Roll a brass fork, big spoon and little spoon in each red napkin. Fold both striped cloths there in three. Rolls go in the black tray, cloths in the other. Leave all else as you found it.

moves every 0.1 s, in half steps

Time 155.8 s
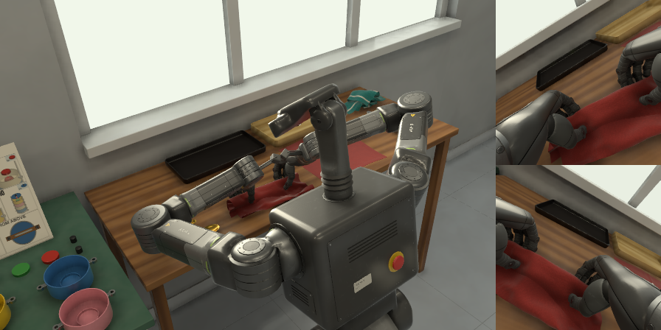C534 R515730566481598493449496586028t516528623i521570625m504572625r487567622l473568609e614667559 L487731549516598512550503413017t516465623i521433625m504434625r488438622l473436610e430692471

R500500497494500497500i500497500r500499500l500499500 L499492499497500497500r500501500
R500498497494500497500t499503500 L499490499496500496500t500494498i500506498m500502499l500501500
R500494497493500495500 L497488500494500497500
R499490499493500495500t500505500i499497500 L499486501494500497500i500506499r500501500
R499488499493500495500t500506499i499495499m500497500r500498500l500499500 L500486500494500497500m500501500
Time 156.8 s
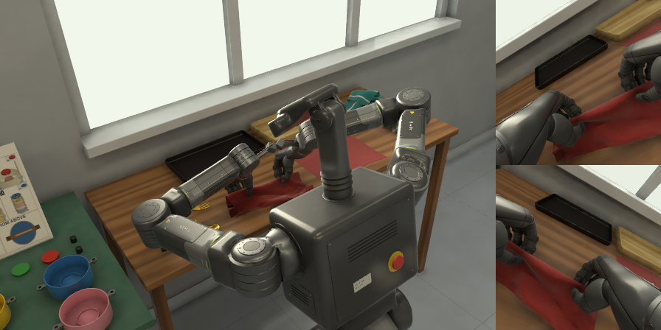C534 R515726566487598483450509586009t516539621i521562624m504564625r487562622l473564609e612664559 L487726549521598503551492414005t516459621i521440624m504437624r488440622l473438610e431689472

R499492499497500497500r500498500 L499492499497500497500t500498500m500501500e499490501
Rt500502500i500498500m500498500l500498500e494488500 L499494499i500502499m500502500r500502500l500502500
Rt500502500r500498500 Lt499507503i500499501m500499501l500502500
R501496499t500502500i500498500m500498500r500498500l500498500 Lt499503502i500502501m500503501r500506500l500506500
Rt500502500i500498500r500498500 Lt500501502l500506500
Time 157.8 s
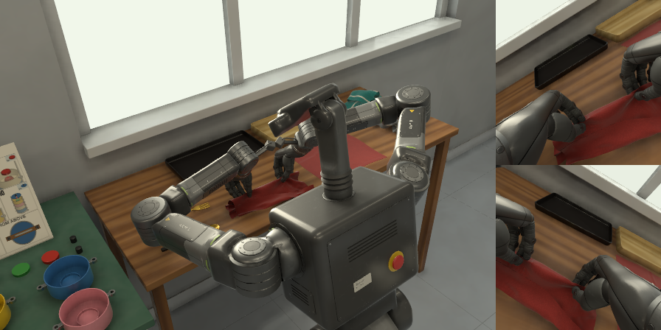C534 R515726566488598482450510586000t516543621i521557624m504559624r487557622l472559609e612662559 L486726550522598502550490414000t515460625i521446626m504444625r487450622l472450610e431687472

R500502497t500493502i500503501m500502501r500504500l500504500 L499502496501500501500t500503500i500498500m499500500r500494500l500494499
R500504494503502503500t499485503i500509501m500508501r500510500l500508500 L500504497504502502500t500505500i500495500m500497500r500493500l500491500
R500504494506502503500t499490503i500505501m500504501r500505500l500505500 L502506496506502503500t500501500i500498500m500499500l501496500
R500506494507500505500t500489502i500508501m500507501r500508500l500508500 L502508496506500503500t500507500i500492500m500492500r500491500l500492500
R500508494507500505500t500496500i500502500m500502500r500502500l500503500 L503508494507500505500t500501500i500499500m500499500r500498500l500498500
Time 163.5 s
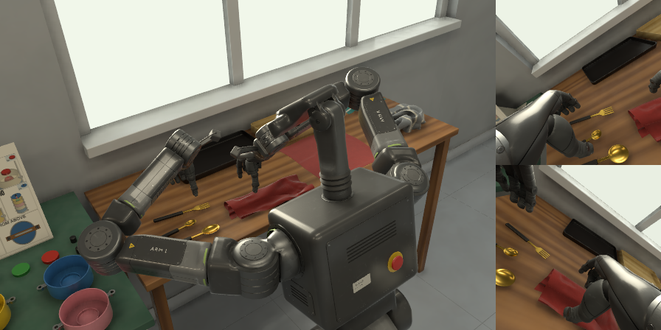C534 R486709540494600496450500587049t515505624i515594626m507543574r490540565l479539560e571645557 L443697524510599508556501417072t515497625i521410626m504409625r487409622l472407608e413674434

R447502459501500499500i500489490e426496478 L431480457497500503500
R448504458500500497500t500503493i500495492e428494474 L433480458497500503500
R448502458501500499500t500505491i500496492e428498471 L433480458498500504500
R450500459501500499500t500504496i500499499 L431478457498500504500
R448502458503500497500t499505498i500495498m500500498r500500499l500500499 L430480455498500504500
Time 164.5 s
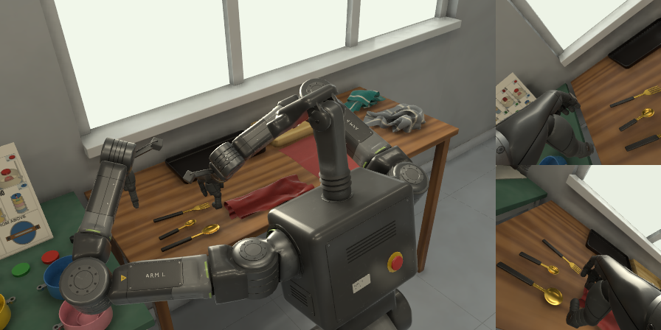C534 R459711520498600499450500587028t516517607i516577608m506543574r490540566l479539559e537646541 L407688502505600504556501417072t515497625i521410626m504409625r487409622l472407608e412674409

R450506459501500499500t501505500i501495500l500500501e439560474 L431478457497500503500
R450510462501500499500i500495500e440570473 L431478457497498506500
R455522465501500499500i500495500e445574472 L431478457
R462536470t500501499i500495500e455570474 L433478456498500504500
R473546476t500501499e464556476 L436480459498500504500
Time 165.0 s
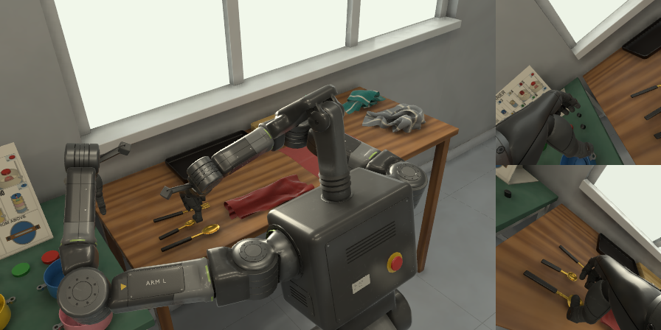C534 R446716510500600499450501587019t517523607i517569607m506543574r490540567l479539560e524662535 L389683491502600502556500417072t515497625i521410626m504409625r487409622l472407608e413673403

R482550484t500503500i500497500e475548482 L442482463498500504500
R489542491t500504500e484544488 L455484471
R495532494500500500500t500500501i500499500e490538492 L467486479499500501500
R496518496t500502499i500497499m500500499r500500498l500500499e490526492 L481490488
Rt500502500i500500501m500501500r500500499
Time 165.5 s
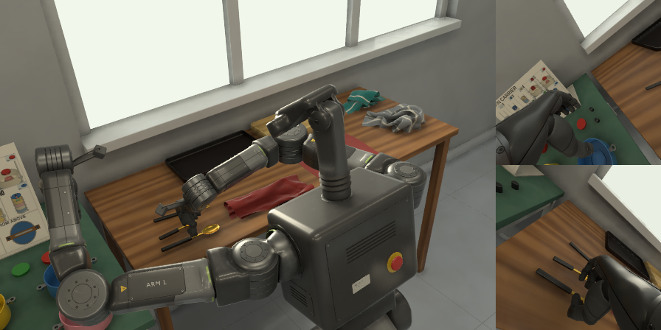C534 R443726508500600500450501587015t517525607i517567607m506543574r490540567l479539560e520671532 L378681484501600501556500417072t515497625i521410626m504409625r487409622l472407608e414672401

Rt500502499i500498499m500500499 L501498499
Rt501501500i500501500m500500501r500500501 L504496499500500503500
Rl500500501
Rt500500501
hold
R503498500
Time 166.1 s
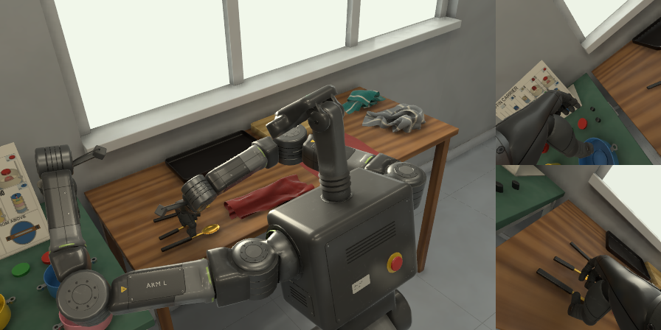C534 R443726508500600500450501587012t517527607i518566607m506543574r490540566l478539560e520672532 L377680484500600501556501417072t515497625i521410626m504409625r487409622l472407608e414673401

R504498502 L504498502
hold
R506498500 L504496502
hold
R503498500
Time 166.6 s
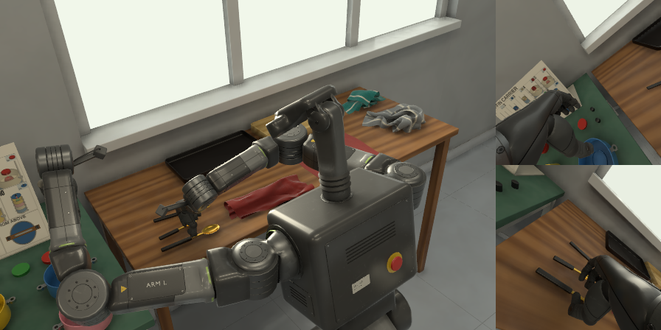C534 R443726508500600500450501587012t517527607i518566607m506543574r490540566l478539560e520672533 L377680484500600501556501417072t515497625i521410626m504409625r487409622l472407608e414673401

hold
hold
R501502499
R501508499
R503512500e499518499
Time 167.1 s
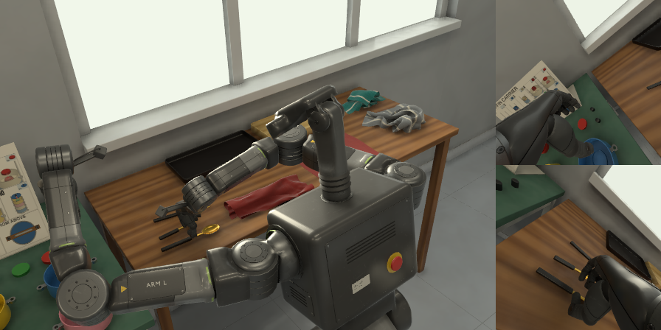C534 R443727508500600500450501587012t517527607i518566607m506543574r490540566l478539560e520672533 L377680484500600501556501417072t515497625i521410626m504409625r487409622l472407608e414673401

R503516500e499528499
R503520500e499532499
R503522500501500501500e499530499
R501520499
R501516499
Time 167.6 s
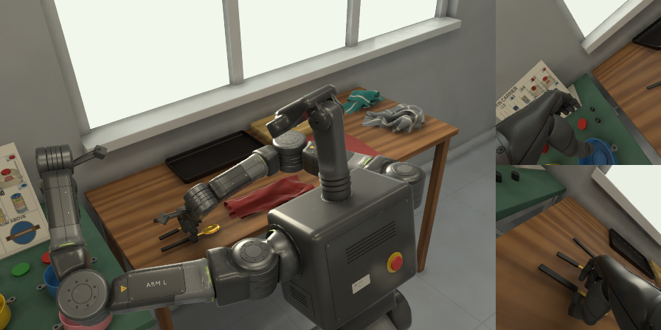C534 R443733508500600500450500587012t517527607i518566607m506543574r490540566l478539560e520679533 L377681484500600501556501417072t515497625i521410626m504409625r487409622l472407608e414672401

R501512499
R503508500
hold
hold
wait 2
R503500500
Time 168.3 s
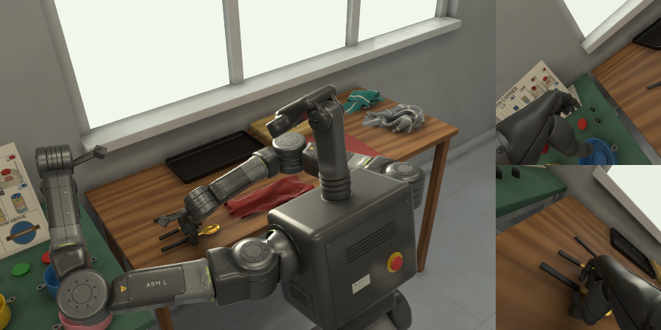C534 R443735508500600500450500587012t517527607i518566607m506543574r490540566l478539560e520680533 L377680484500600501556501417072t515497625i521410626m504409625r487409622l472407608e414672401

R503504500
hold
R501504499
R503504497e499514499
R503504497e500522497
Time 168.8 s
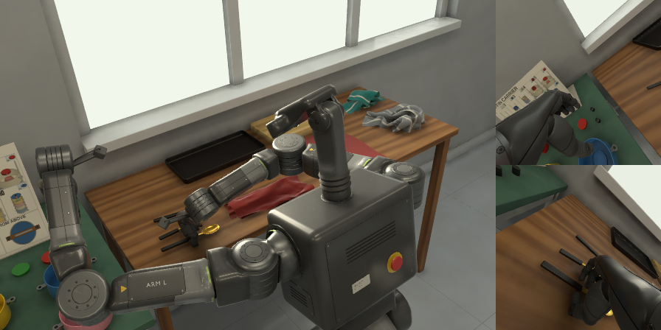C534 R443737508500600500450500587012t517527607i518566607m506543574r490540566l478539560e520681532 L377680484500600501556501417072t515497625i521410626m504409625r487409622l472407608e414672401

R503504500e500524497
R501502501e500518497
R503506500
R503498500 L503496500
hold
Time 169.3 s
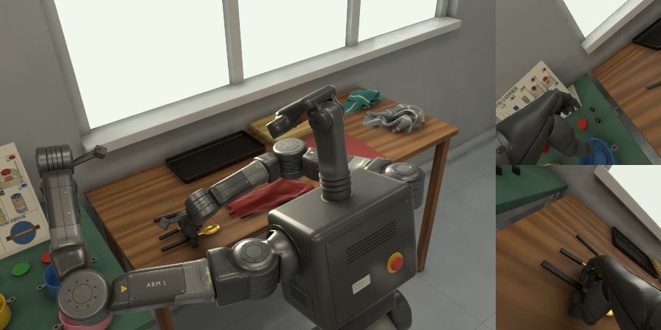C534 R443737508500600500450500587012t517528606i518566607m506543575r490540566l478539560e521684533 L377680484500600501556501417072t515497625i521410626m504409625r487409622l472407608e414673401

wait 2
Ri499500501
hold
Rt500505500i500496501
Ri500495501
hold
Ri501495500
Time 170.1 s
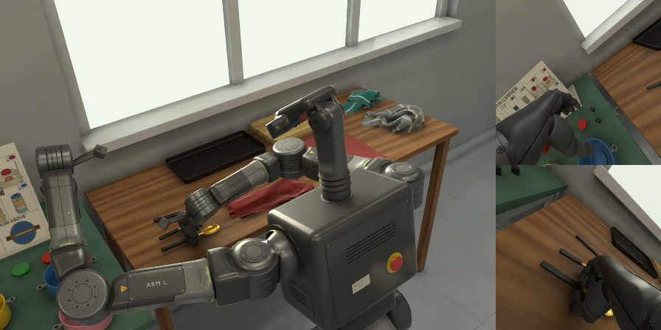C534 R443737508500600500450500587006t517532607i518562608m506543574r490540566l478539560e521684533 L377680484500600501556501417072t515497625i521410626m504409625r487409622l472407608e414672401

Rt500501500i500495500
Rt500501500i500495500
Rt500503500i500495500
Rt500501500i500499500
Rt501502498i501498498m500500499r500500499l501500499
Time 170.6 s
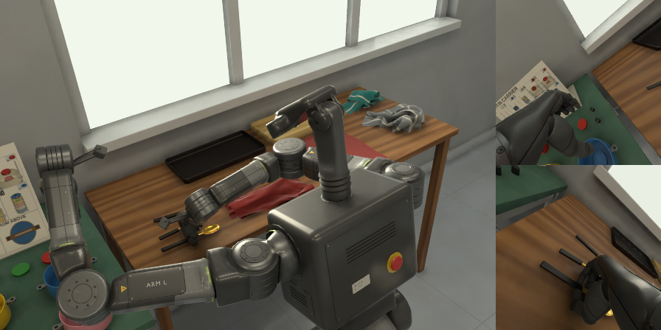C534 R443737508500600500450500587002t517533607i518558608m506543574r490540566l478539560e521684533 L377680484500600501556501417072t515497625i521410626m504409625r487409622l472407608e414673401

Rt501504497i501495497m500500497r500500497l501500497
Rt501507496i501493496
R501500499m500500497r500500497l501500497
Ri501492497m500500497r500500497l501501497
Rm500500497r500500497
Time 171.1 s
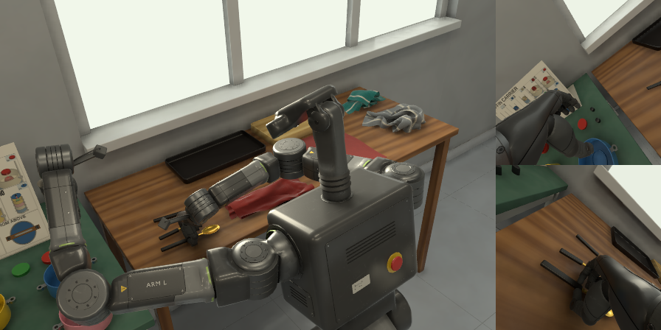C534 R443737508500600500450500587001t518534606i519557607m506544571r490540563l479539557e521684533 L377680484500600501556501417072t515497625i521410626m504409625r487409622l472407608e414672401

Rm500500497r500500497l500500498
Rt500507497m500500497r500500497l500500498
hold
Rm500500497r500501497l500501498
hold
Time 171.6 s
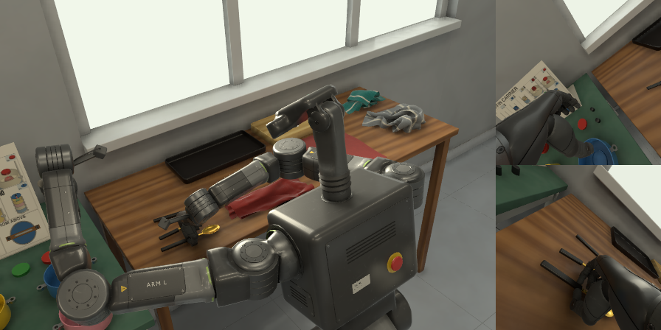C534 R443737508500600500450500587001t518534606i518557608m506544566r491540558l479540553e520684533 L377680484500600501556501417072t515497625i521410626m504409625r487409622l472407608e414673401

Rm500500497
Rm500501498r499501499l500501499
R503498500
R503492500
R503486500r500502499
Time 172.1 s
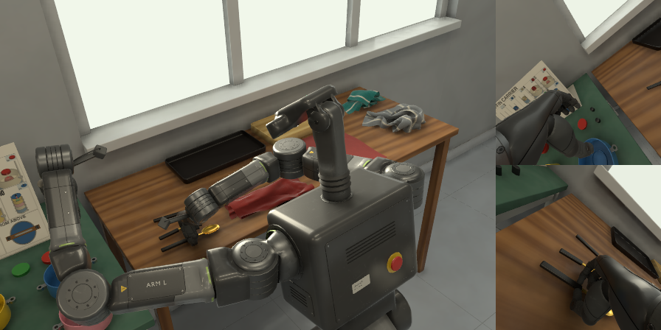C534 R443736508500600500450500587002t517534606i518557608m506545563r490542557l478541551e520684533 L377680484500600501556501417072t515497625i521410626m504409625r487409622l472407608e414673401

R501480499
R504476499
R504476499
R503476500
R504476502
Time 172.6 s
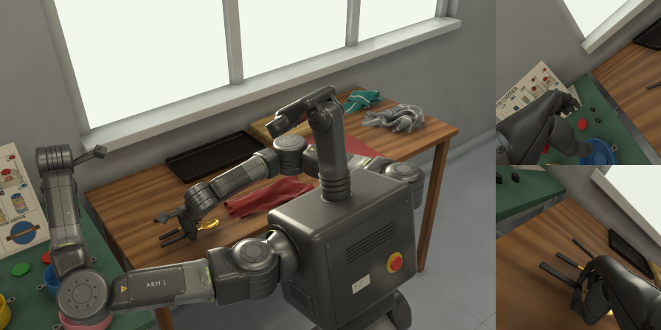C534 R443731508500600500450500587002t517534606i518557608m506545563r490543556l478541551e520681533 L377680484500600501556501417072t515497625i521410626m504409625r487409622l472407608e414672401

R510472505
R518462511500498500500
R523452517
R535454527e527456530
R546464536e539460540
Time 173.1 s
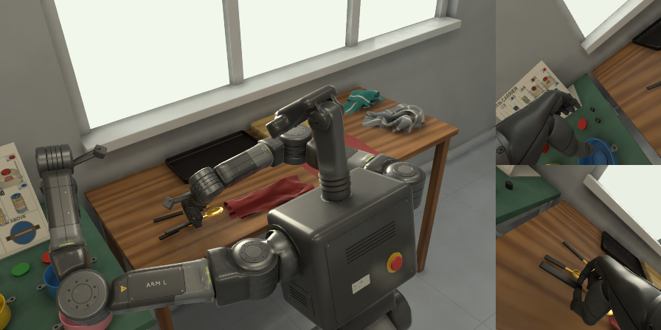C534 R448722512500600500450500586002t517534606i518557608m506545563r490543556l478541551e524675537 L377680484500600501556501417072t515497625i521410626m504409625r487409622l472407608e414672401

R557478545
R561490547499498499500
R561496550
R561498550
R563498548
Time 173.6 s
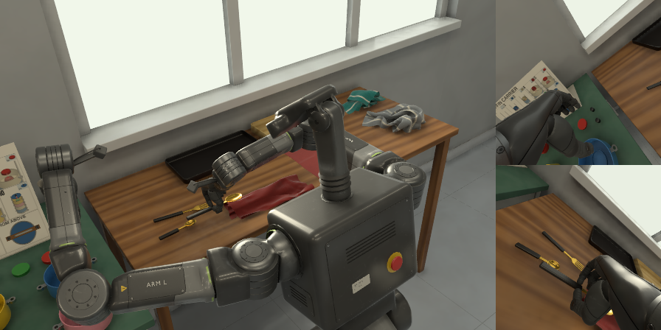C534 R463720525500600500449500586002t517534606i518557608m506545563r490543556l478541551e538672550 L377680484500600501556501417072t515497625i521410626m504409625r487409622l472407608e414673401

R561498547500498500500
R560498548
R561498550
R561498550
R560498548
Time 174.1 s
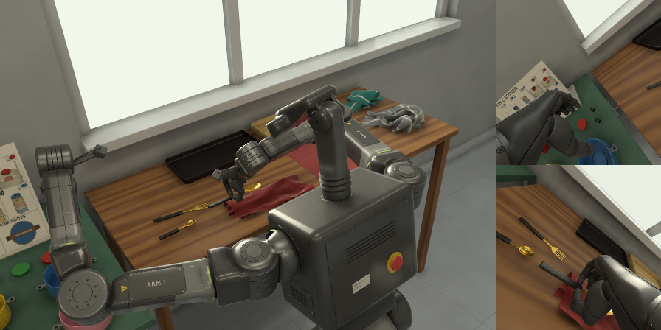C534 R478720537500600500448500585002t517534606i518557608m506545563r490543556l478541551e555672559 L377680484500600501556501417072t515497625i521410626m504409625r487409622l472407608e414673401

R560498548500498500500
R561498547
R563498548
R563498548
R560498548
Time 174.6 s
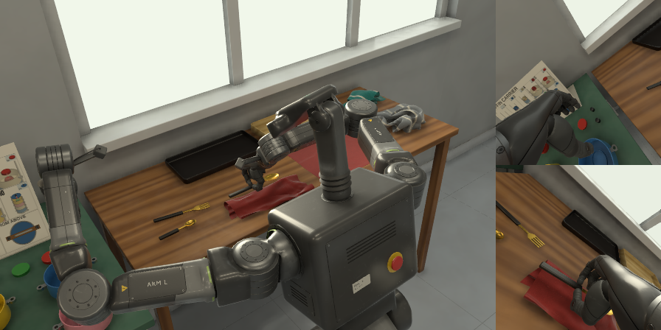C534 R492720549500600500447500585002t517534606i518557608m506545563r490543556l478541551e575672564 L377680484500600501556501417072t515497625i521410626m504409625r487409622l472407608e414673401

R560498548500498500500e578518505
R560498548e578522502
R561498550
R561498550500498500500
R561498550
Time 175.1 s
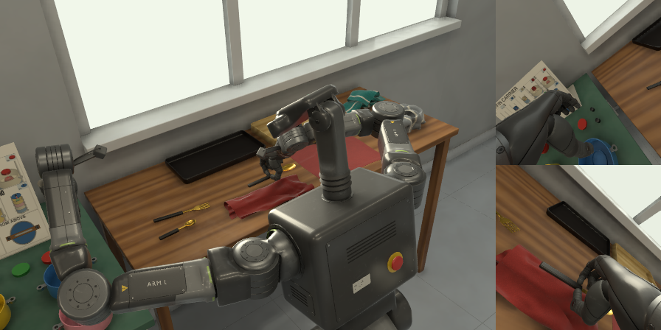C534 R507720562500600500446500584002t517534606i518557608m506545563r490543556l478541551e595676564 L377680484500600501556501417072t515497625i521410626m504409625r487409622l472407608e414673401

R561498547
R561498547t501507497i502492495
R560498548500498500500
R561498550
R561498550
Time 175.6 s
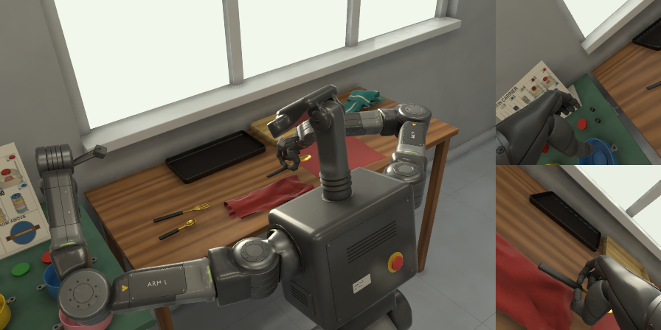C534 R522720574500600500445500583001t517534606i519557608m506545563r490543556l478541551e613677560 L377680484500600501556501417072t515497625i521410626m504409625r487409622l472407608e414673401

R563498548
R561498550
R560498548500498500500
R560498548
R561498547
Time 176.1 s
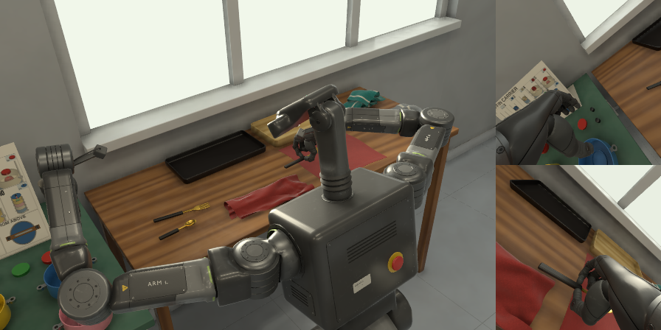C534 R536720586500600499444501583001t517534606i519557608m506545563r490543556l478541551e627678554 L377680484500600501556501417072t515497625i521410626m504409625r487409622l472407608e414673401

R561498547
R560500548503498500500
R561506547
R561512544
R561518544
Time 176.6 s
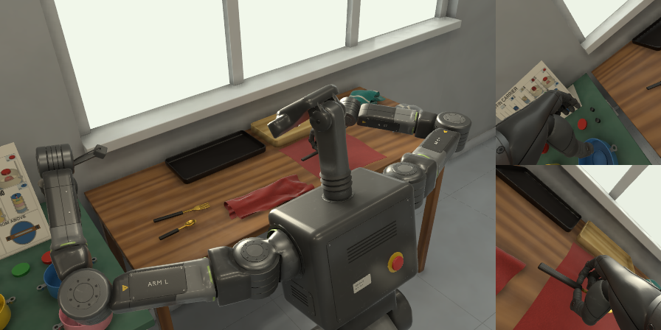C534 R551722598500600500443500582001t517534606i519557608m506545563r490543556l478541551e637678547 L377680484500600501556501417072t515497625i521410626m504409625r487409622l472407608e414673401

R560520543
R556522538
R552518534
R543514526
R532510520
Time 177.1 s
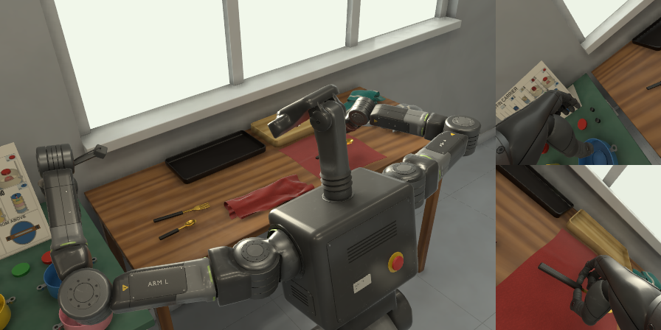C534 R564727607500600500443500582001t517534606i519557608m506545563r490543556l478541551e642679542 L378680484500600501556501417072t515497625i521410626m504409625r487409622l472407608e414673401

R518504511
hold
R501498499
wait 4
R500498497
hold
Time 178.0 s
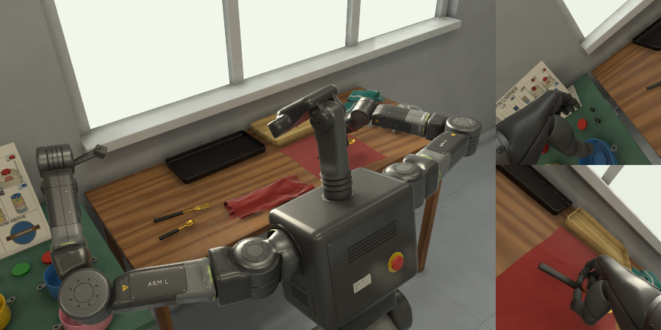C534 R565728608500600500443500582001t517534606i519557608m506545563r490543556l478541551e643679542 L378680484500600501556501417072t515497625i521410626m504409625r487409622l472407608e414673401

R500498497
hold
Rt502506498
hold
hold
R500502500
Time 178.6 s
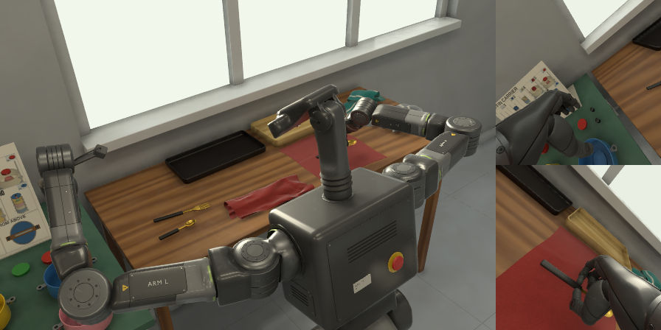C534 R565728608500600500443500582002t519534607i519556608m506545563r490543556l478541551e643679542 L378680484500600501556501417072t515497625i521410626m504409625r487409622l472407608e414673401

R500506500499502501500
R503512500497504500500
R503514500500506500500
R503518500500506500500
R501518501500506500500
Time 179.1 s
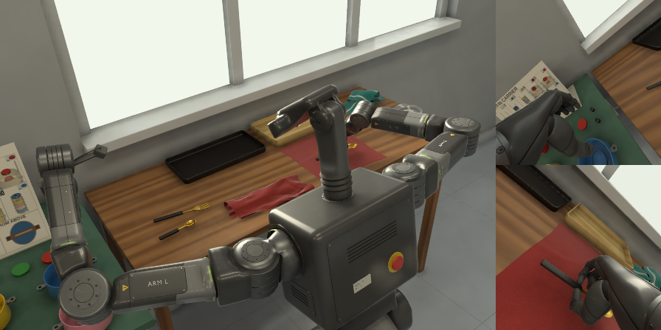C534 R565732608500600499446500584002t519534607i519556608m506545563r490543556l478541551e643680542 L378680484500600501556501417072t515497625i521410626m504409625r487409622l472407608e414673401

R503516503
R501514501500504500500
R501510499500504500500
R501506499
R501502499
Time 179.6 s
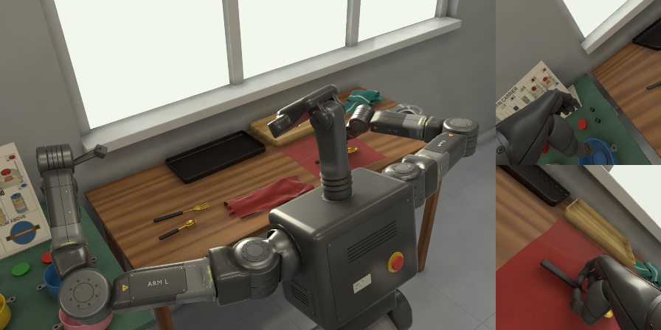C534 R566735609500600499449501586002t519534607i519556608m506545563r490543556l478541551e642680542 L378680484500600501556501417072t515497625i521410626m504409625r487409622l472407608e414673401

hold
hold
Ri501494496
Rt500503499i500497498
Rt500499500i500501500
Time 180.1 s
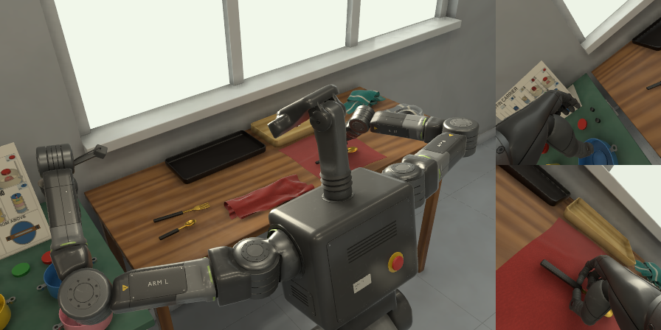C534 R566736609500600499449501586002t519534607i519557608m506545563r490543556l478541551e642680542 L378680484500600501556501417072t515497625i521410626m504409625r487409622l472407608e414673401

hold
Rt500498500i500502500
Rt500497500i500502500
Rt500495501i499505500m500500501
Rt500497500i499506500m500499505r500499502l500499504
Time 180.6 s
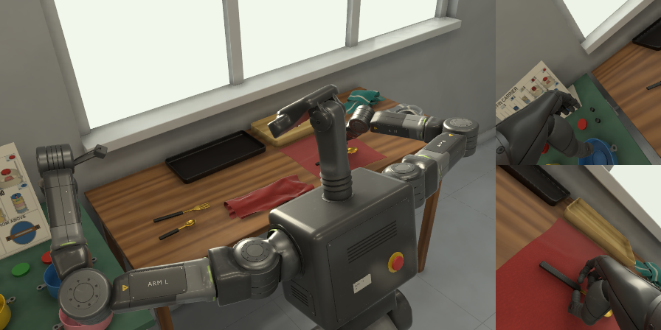C534 R566736609500600499449501586009t519529607i519561608m506545564r490543556l478541551e642680542 L378680484500600501556501417072t515497625i521410626m504409625r487409622l472407608e414673401

Rt499499500m500498507r500498506l500499503
Rt499501499i499502500m500499507r500499504l501498506
Rm500500506r500497504l501499504
Rr500498504l500500503
Rl500500502
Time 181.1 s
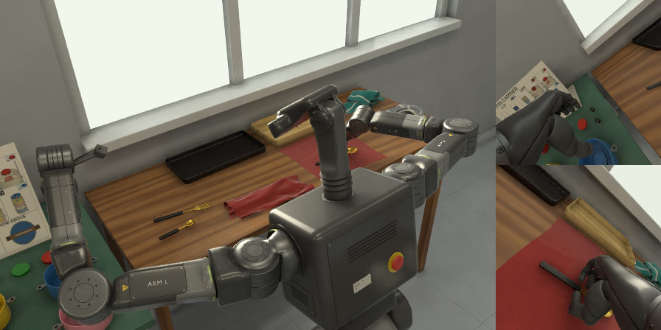C534 R566736609500600499449501586010t518529606i518564608m506543573r490539563l478540558e642680542 L378680484500600501556501417072t515497625i521410626m504409625r487409622l472407608e414673401

Rm500500501
Rr500501502
Rl500500501
R500494500i500501500
R500480500
R499460499t500498500i500502500
R496440496e500482503
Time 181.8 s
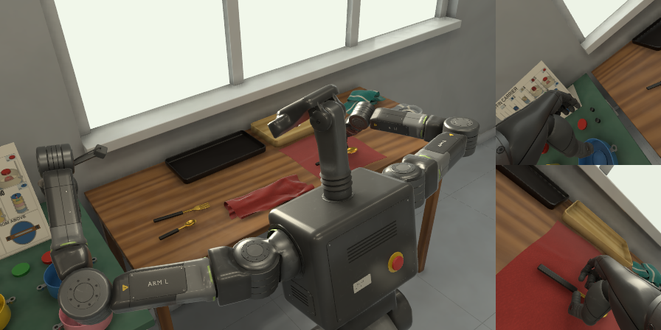C534 R565731609500600499449501586011t518528606i518566608m506543574r490540566l478539559e642680542 L378680484500600501556501417072t515497625i521410626m504409625r487409622l472407608e414673401

R482438489e493484507
R457448477500502500500
R431470463500502500500
R420484456500502500500
R417492456500502500500
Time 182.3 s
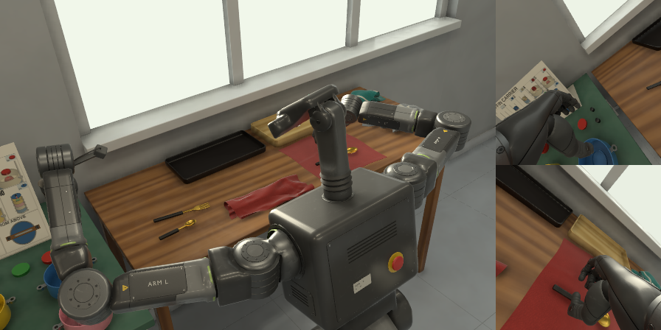C534 R552722602500600499450501587012t518527606i518567608m506543574r490540566l478539559e637678547 L377680484500600500556501417072t515497625i521410626m504409625r487409622l472407608e414673401

R417494456500504500500
R416496455
R417494453
R419494455500502500500e433492536
R419494455
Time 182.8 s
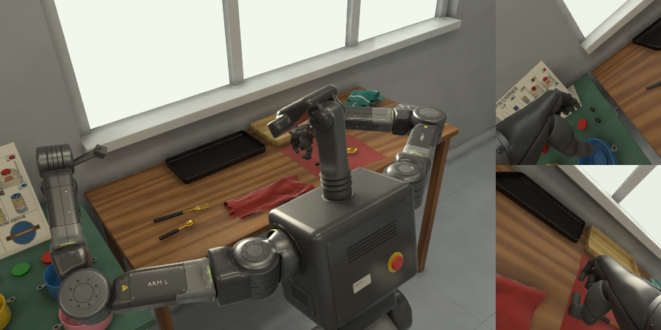C534 R533721592500600499452501588012t518527606i518567608m506543574r490540566l478539559e623678556 L377680484500600501556501417072t515497625i521410626m504409625r487409622l472407608e414673401

R420494456501504501500
R419496455
R420496456500502500500
R417494456500502500500
R417494456
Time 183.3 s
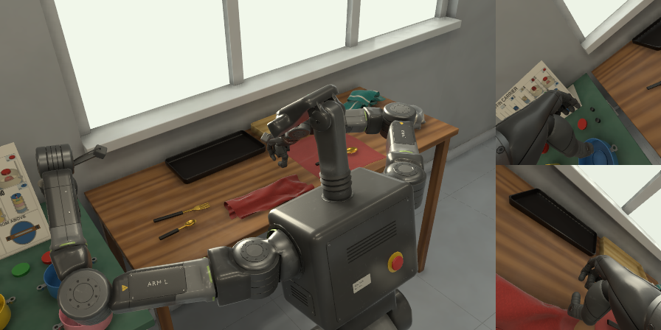C534 R512721581500600500454500589012t518527606i518567608m506543574r490540566l478539559e603677563 L377680484500600501556501417072t515497625i521410626m504409625r487409622l472407608e414673401

R419494455500502500500
R420494456500504500500
R419494455
R420494456e407488498
R420494456501502501500
